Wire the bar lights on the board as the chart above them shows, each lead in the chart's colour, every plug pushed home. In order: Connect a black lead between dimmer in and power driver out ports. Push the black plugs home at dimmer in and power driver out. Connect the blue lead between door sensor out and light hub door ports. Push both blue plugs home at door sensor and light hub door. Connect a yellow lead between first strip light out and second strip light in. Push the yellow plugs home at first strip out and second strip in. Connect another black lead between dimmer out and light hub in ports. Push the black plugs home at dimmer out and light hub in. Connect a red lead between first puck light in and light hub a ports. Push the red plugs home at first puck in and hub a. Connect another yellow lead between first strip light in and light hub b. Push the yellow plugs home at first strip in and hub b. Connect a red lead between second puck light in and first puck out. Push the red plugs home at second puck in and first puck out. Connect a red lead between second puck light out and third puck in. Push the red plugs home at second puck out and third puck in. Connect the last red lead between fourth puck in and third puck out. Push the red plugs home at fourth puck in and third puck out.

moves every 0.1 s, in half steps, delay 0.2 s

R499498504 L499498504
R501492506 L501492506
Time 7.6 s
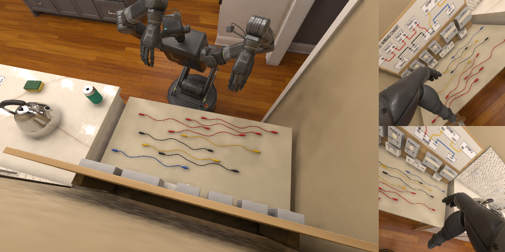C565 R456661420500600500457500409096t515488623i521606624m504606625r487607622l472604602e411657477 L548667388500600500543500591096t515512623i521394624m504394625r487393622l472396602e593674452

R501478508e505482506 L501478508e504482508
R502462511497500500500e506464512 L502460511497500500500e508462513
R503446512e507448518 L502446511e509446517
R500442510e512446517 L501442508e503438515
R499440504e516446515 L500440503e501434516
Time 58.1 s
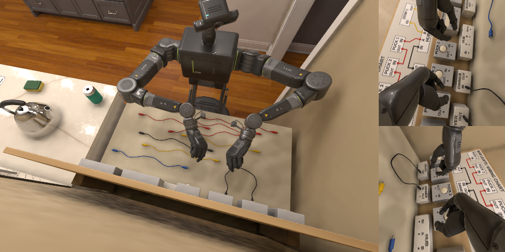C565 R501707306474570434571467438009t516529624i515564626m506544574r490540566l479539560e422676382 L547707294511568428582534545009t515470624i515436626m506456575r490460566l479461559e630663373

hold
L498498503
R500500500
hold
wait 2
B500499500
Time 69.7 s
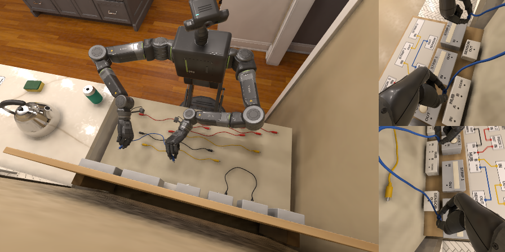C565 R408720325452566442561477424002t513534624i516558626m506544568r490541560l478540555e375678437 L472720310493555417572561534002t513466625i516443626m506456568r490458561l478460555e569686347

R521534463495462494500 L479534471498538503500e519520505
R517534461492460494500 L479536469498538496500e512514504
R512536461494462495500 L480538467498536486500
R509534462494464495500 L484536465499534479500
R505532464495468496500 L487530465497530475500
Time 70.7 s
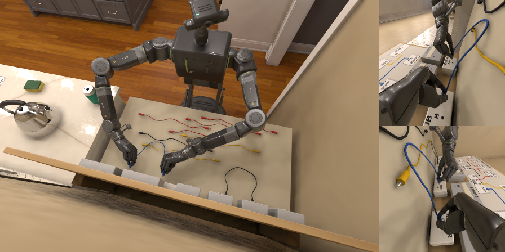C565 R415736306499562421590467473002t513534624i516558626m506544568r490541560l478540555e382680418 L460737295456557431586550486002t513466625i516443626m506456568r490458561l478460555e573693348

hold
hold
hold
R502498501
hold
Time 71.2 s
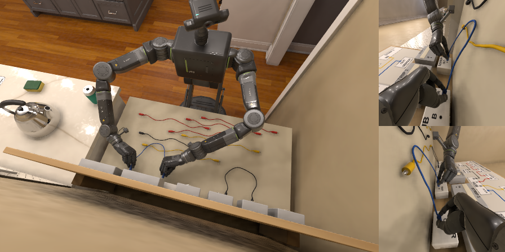C565 R415738304505561421592465480002t513534624i516558626m506544568r490541560l478540555e384681414 L460739293456560433588542480002t513466625i516443626m506456568r490458561l478460555e571694348

R503498500500502500500t501507498 L500498500500498500500t502491497i501507498l500499500
R503496500500508500500t501508498i501494498m500500499r500501499 L498498499500494500500i501508498m500500499r500500499l500499499
R501498498502514501500m500500498l500500499 L497496498500490500500t502491497m500500498r500500498
R501498498502516501500r500501498 L498496496500490500500l501500498
R501498498500512500500m500500498l500501498 L500496497500492500500m500500498e482470497
R502496501499506502500 Le487480498
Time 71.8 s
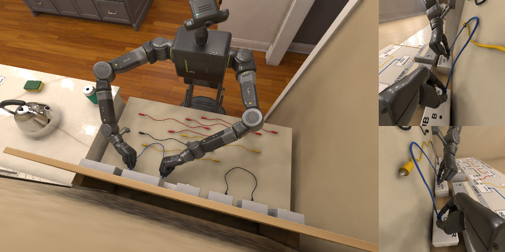C565 R414739303500561421590466474001t513535624i516558626m506544567r490542560l478540554e383682415 L459739292460560431589542484001t513466624i516443626m506456567r490458560l478459554e569691347

R503496502499502502500
hold
hold
hold
R500496500500498500500 L500496503499508502500
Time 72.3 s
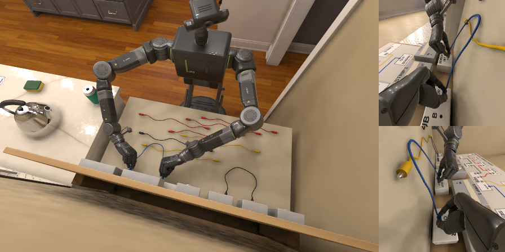C565 R414739303497561421589466470001t513535624i516558626m506544566r490542558l478541553e383683416 L459739292461560430590542487001t513466624i516443626m506456566r490459559l479460553e567686346

R500496500501494498500 L503496500497512500500
R501496496 L509500492497510500500t501491498i502510497r500499499l500499500
R500496493 L506498489497504500500i502509497m500500499
R499498492 L502500491
R498498493 L500496493l500500499
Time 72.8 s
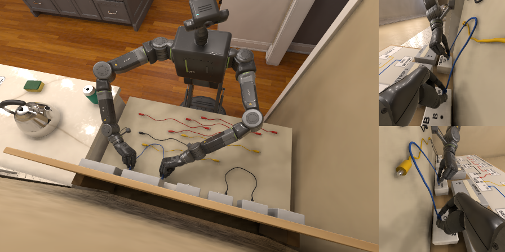C565 R414738302499562421590466472001t513535624i516558626m506544566r490542558l478541553e383682415 L459739291457559431589542481001t513466625i516443626m506456566r490458558l479459553e569693347

R498498493 L502498491
R498498493t501508498i501493498 L502498491t502489497i501509497
Rt501510497i501492497m500500499r499500499 Lt502488496i501511496m500500499r499500499
R501498496t501511496i501490497m500500498r499501498l500500499 L500496497t502486496i501512496r499499498
R501498498t501513496i501489496 Lt502485495i502514495m500499498l500499499
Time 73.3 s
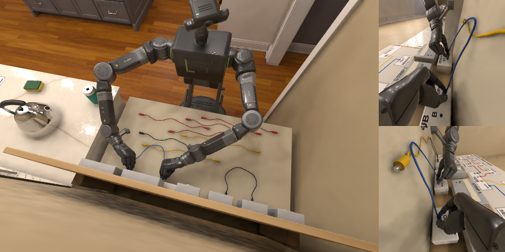C565 R413738301499562421590465472001t513535624i516558626m506544566r490542558l478541553e384682413 L459739289457559431589542480001t513466625i517444626m506456565r490458558l478459552e569697348

Rt501514496i502488496m500500498 Lt502484495i502515494
Rt501515495i502486495l501501499 Lt502483495i502516494r500500499
Rr500500499 Lt502484495
hold
Rt501507498i501493498 Lt501492498i501508498
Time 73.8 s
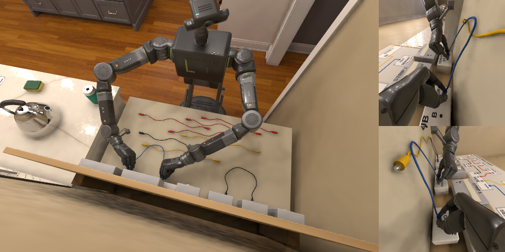C565 R413739301499562421590466472000t513536624i516557626m506545563r490543557l478542551e384682413 L459739289457559431589542480001t513466625i516444626m506455563r490457556l478458551e569697348

Rt500499500i500499500r500500501l500499501 Lt500501500i500501500
Ri500501500 Li500499500
Rt500499500i500502500 Lt500502500i500499500
Rt500498500i500502500 Lt500502500i500498500
Rt500497500i499503500 Lt500502500i500497500
Rt501496500i499505500m500500503r500499502l500500502 Lt501504500i499493499m500502503r500501504l500501503
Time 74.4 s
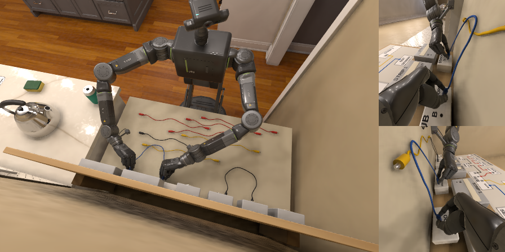C565 R413739300499562421590466472003t513534624i516559626m506545563r490543557l478541552e384682413 L459739289457559431589542481004t513468625i516442626m506455563r490457556l478458551e569697348

Ri499504500m500499504r500498504 Lt501502500i499494499m500501503
Rm500499508r500500504l501497504 L502496504t501501499i499497499m500501507r501503504l501502506
Rt501500500r500500504l501498504 Lt501499500r500501505l500501503
Rm500501504r500501503l500500503 Lm500500503r500501505l500500503
Rm500500502r500500502l500501503 Lm500500502r500500504l500500502
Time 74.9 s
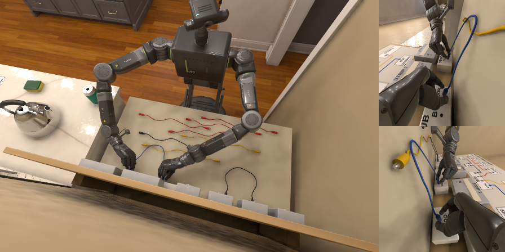C565 R413739300499562421590466472009t514529624i515564626m506543568r490541561l478540554e384682413 L459739289457558431589542481010t514471625i515436625m506456567r490459560l478459555e569697348

Rm500500502r500500502l500500502 Lt501500500m500500502
Rm500500502 Lr500500501
Rm500500502r500499501 Lm500500502r500500501l501500501
R502496501500498500500r500499501l501500501 L503498502503502500500m500500502
R503498502506490499500 L504498505508506499500m500500502
R503500502512482497500r500499501 L505500506514510498500l500501501
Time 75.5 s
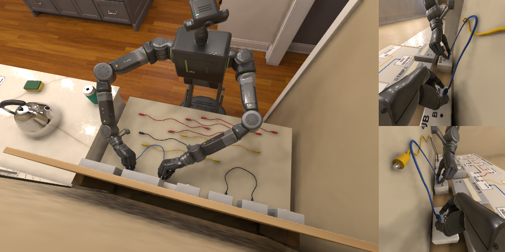C565 R413739300499562421590466472009t514530624i515565626m506543573r490541565l478539559e384682413 L459739289457558431589542481009t515470625i515436625m507457572r490460566l478460558e569697348

R502500501511486498500 L506500505511508498500
hold
hold
Rt501503500i501495499 L502496504t500496500i500502500
Rt501505500i501493499 Lt500494500i501504500
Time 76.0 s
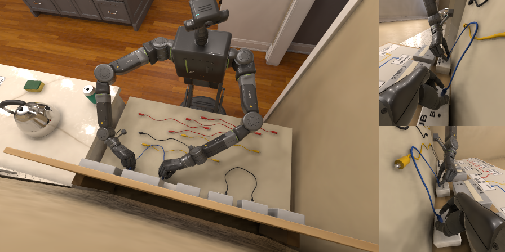C565 R414739301507566425591466478009t515530624i515565626m506543574r490540566l479539560e387680409 L460740290454564438588542479009t515470625i515436625m507457573r490460566l478461560e570702349

Rt500505500 Li501504500
Rt500504500i500496500 Lt500494500i501504500
Rt501507498i501494498 Lt500500499i500504500
Rt502523490i504478490m500500497r500500498l500500498 Lt500492497i500507498
Rt505537480i508465479r500500497 Lt502475490i504523490m500500498r500500497l501500498
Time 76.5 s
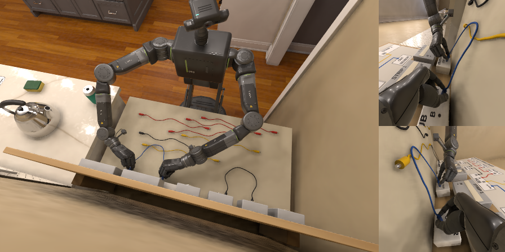C565 R413739301507566425591466478002t515533625i516559625m506543574r490540566l479539560e387679409 L460739290454564438588542479002t515465625i516439625m507457574r490460566l478461560e570701349

Rt506541476i508461474m500500497r500500497l501500497 Lt505461479i507535479m500500497
R505496504500498500500m500500497r500500497 Lt507458475i509538475m500500497r500500497l501500497
R502494501m500500497r500500497l501501497 L503494500t507458475i509539475m500500497r500500497l501500497
R501492498t507539477m500500497r500500497 L501492498m500500497r500500497
R498492493t507538478m500500497r500500497l500500498 L503492492t506462478i508537477m500500497r500500497l500500498
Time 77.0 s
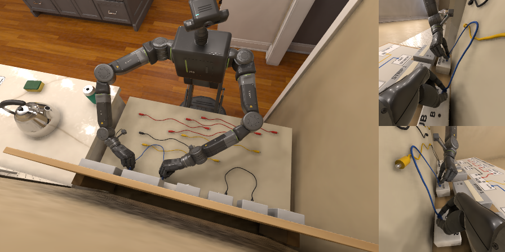C565 R413739301507566426591466478000t515537623i516557625m506543570r490540563l479539557e387680409 L460740290454564438588542479000t515463624i516442625m507456571r490460563l479461557e570701349

R496492489m500500497r500501497l500500498 L504494488500500500500t505461478m500500497r500500497l500500498
R492496484 L505496481t505459476i509539475m500500497l500500498
R489496482t505538478m500500497r500501498l500501498 L504498478m500500497r500499497l500499498
R490498480 L504500475m500500497l500499498
R490498480 L504500475
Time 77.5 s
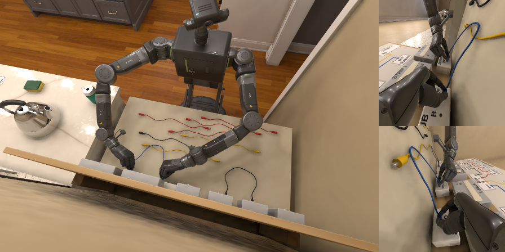C565 R413738300508567426592466479000t517537623i516558625m507544566r490541558l479540553e388680407 L460739289454564439588542478000t516462624i516442625m507456566r490460559l479461554e569703349

R491498483i509460474m500501499r500501499l500501499 L503500480
Lt504461477i509540474m500499499r499499499l500499499
L503498480
Rt503537478m500501499r499501499l500500499
R499498494 L500498493r500498499l500499500
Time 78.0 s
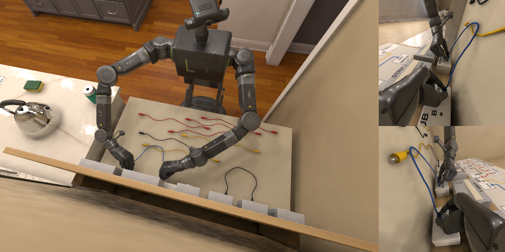C565 R412739299508567426592466479000t517538623i516558625m507545563r490542557l478542551e389680405 L460739288454565439588542478000t517461624i516441625m507456563r490459557l478459551e568705350

R506498505t502529486i506468483 L499498504t502469484i506532483r500499500
R506496505t501511497i502488496m500499500r501500500 L501498506t501489496i502512496
R505496504t501500500i500501500m500499501l500500501 Lt501500500i500499500r500501500l500501500
Rt501500500i500502500 Lt501501500i500498500r500501500
Rt501500499i500502500 Lt501501500i500498500
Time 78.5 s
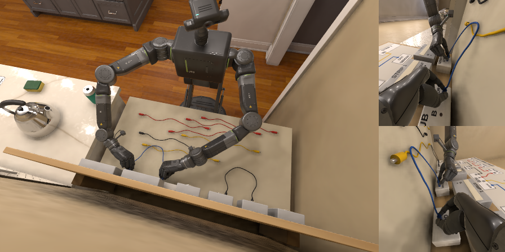C565 R413739299507566426592466479001t516535624i517558625m507545563r490542556l478542551e388680407 L459739288454564438588542479000t517463624i516441625m507455563r490458556l478458551e569703349

Rt501499499i500502500 Lt500501500i499498500
Rt501498499i500503500 Lt500502500i499497500
Lt500503499
Ri499500500 Li500500499
Ri500499500 L502496504t499504500i500501500m500500502r500501502l501501502
Rt499499501m500500502r499499502l501500501 Lm500501507r500501506l501501505
